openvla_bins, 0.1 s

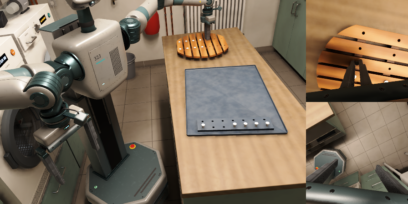R -220 176 720, 12 79 61, -56 56 -62, 128. L 389 -459 1748, 12 79 60, 30 55 -78, 14. Base. Camera 791, -12 -79 -60

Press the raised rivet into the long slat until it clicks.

128 128 128 128 128 128 255 128 128 128 128 128 128 55 128 128 128
